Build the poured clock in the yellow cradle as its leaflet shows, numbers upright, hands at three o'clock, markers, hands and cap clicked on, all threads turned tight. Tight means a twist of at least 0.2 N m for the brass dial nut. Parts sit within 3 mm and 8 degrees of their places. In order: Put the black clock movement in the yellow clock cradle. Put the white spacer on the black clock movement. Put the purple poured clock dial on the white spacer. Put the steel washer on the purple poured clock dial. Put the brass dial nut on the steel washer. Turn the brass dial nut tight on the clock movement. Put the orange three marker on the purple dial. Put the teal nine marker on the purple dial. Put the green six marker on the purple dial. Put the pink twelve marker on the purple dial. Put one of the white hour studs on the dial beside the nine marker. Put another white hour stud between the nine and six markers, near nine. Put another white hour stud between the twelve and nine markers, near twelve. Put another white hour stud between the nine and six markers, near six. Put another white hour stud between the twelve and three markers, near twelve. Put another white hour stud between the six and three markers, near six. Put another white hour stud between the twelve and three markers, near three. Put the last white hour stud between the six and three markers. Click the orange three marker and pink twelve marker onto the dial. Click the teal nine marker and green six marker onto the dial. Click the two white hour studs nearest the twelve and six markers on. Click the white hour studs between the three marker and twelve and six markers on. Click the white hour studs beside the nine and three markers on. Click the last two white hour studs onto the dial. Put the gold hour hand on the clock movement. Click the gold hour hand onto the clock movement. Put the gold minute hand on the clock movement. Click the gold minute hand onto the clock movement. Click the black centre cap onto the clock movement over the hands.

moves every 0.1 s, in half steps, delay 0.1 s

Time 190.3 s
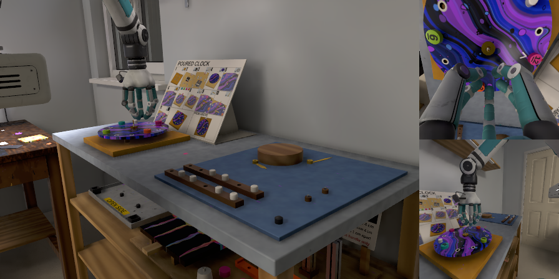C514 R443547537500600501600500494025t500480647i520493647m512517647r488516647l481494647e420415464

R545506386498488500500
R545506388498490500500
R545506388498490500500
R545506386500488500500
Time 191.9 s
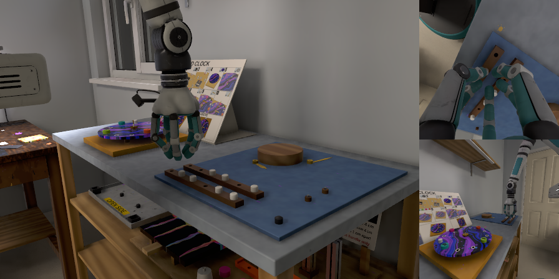C514 R480553444500600501596500526025t500480647i520493647m512517647r488516647l481493647e444398423

R501498494
hold
hold
R498508500
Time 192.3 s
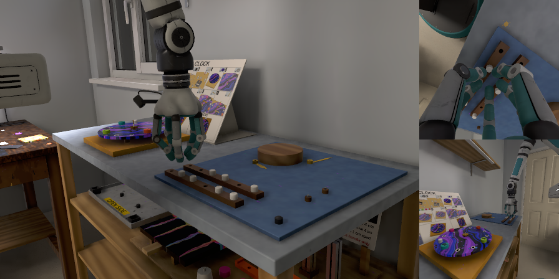C514 R481553442500600500596500527025t500480647i520493647m512517647r488516647l481493647e445398422

R498518500
R498524500
R498524500
R498524500
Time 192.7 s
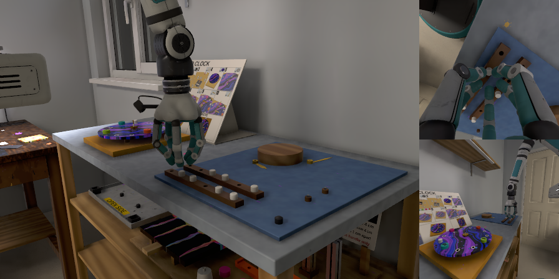C514 R481557442500600500596500527025t500480647i520493647m512517647r488516647l481493647e447400424

R498522498t500502500i499501500m499499500r501498500l502501500
R498516498t500506500i495502500m497496500r503495500l505502500
R498512498l505502500
Rt500506500i495501500m497496500r504495500l506502500
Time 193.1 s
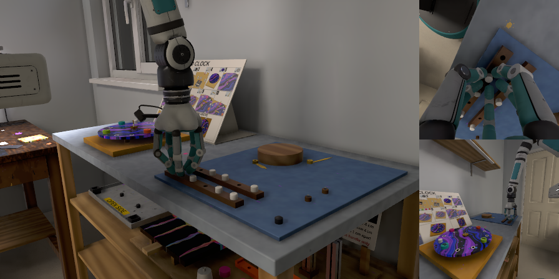C514 R481562443500600500596500527021t500482647i519494647m512516647r489515647l482494647e451404426

R500500498t500506500i495501500m497496500r504495500l506502500
Rt500506500i495501500m497496500r504495500l506502500
Rt500500499i495502500m496495500r501499499l502501499
Rt500504497i497501498m498497498r503495497l505502497
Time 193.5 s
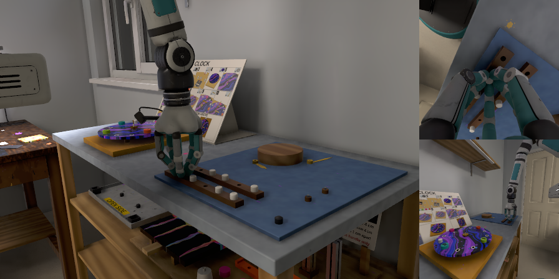C514 R481563443500600500596500527011t500487648i514495647m509512647r492511649l487496648e451404426

Rt500508495i493503495m495494495r506491494l510503494
R498498498t500512494i489504492m493491492r509487491l514505491
R498488498t500509496i492503495m494493495r507490494l511504494
R495474503l511503494
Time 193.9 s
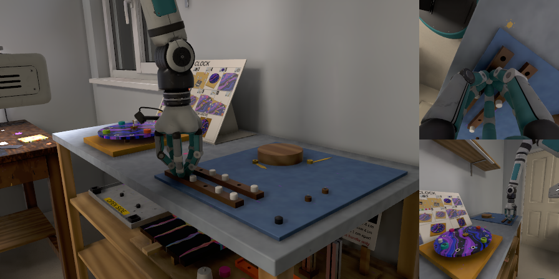C514 R481563443500600500596500527010t500488647i512496646m508511647r493511648l488496647e451404426

R482468525500504500500
R463470553500508500500r506489493
R448476581500512500500
R437484599500514500500
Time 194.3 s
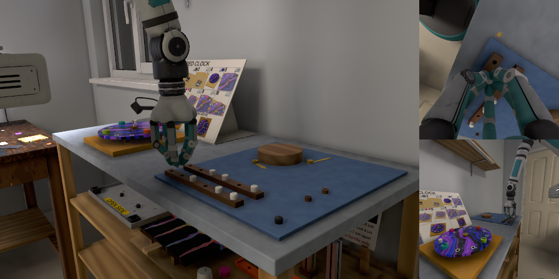C514 R477557449500600500597500524010t500488647i513496646m508511647r493511648l488497647e445400428

R432490605502514500500i490502495m493491494r507488493
R432490605502514500500t500510495i489503494m493490493r508487492l513503493
R430492604502516500500i488503493m492489492r508486491l514504492
R430492606502516500500t500511494
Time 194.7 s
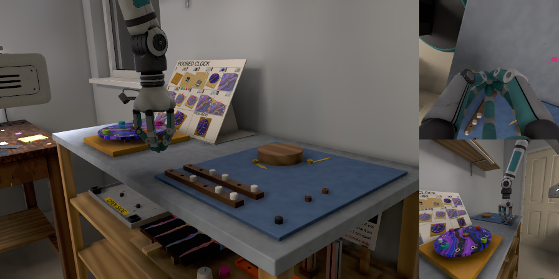C514 R462554472501600499599499513009t500488647i512496646m508511647r493511648l488496647e434400439

R432492607502516502500
R432492607502516502500m492490493
R432492605502514502500
R432490605502514500500
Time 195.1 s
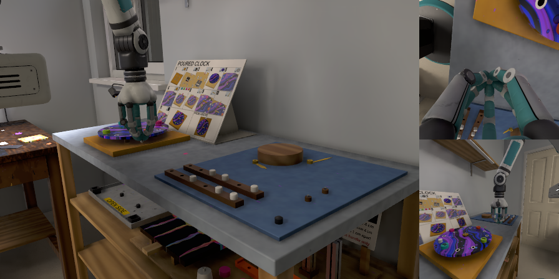C514 R447553496501600499600499501009t500488647i512496646m508510647r493510648l488496647e424403449

R432490605502516500500
R432492605502516502500t500509495i490503494m493492494r507488492l512503493
R432492605502514502500t500510494i489504493m492491493r508487491l513503492
R432490605502514500500m492490493r508486491l514504492
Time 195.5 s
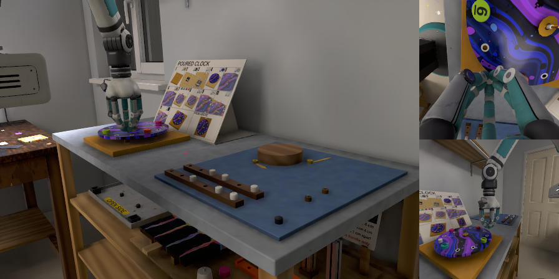C514 R432551520500600499599499489009t500488647i512496646m508510647r493510648l488496647e415409459

R432492605502516500500t500510495i490503494m493491494r507487492l512503493
R435494601502514500500t500509496i491503495m493492494r506488493l511503494
R443496590502512500500t500510495i490503494m493491493r507487492l512503493
R454498574502510500500t500511494i488503494m492490493r508486491l514504492
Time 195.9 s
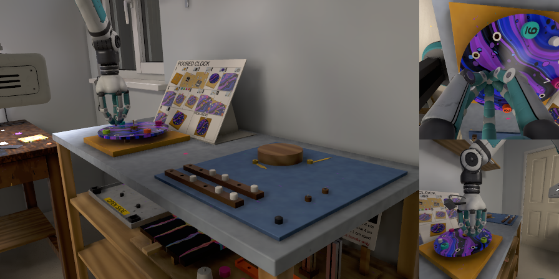C514 R417550544501600499597499478009t500488647i512496646m508510647r493510648l488496647e407419469

R468504546502508502500
R484508522
R495506507
Rt500508495i492502495m494493495r506489493l510503494
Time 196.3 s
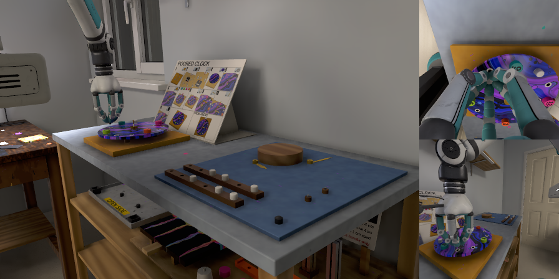C514 R409551556500600499596500472009t500488647i512496647m508510646r493510648l488496647e404427475

hold
hold
Rt500508496
hold
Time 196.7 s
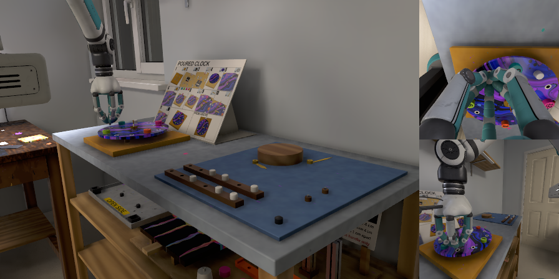C514 R409552556500600500596500472009t500488647i512496646m508510647r493510648l488496647e404427475

R501500496
R501504496500500498500
R501508496
R499508496
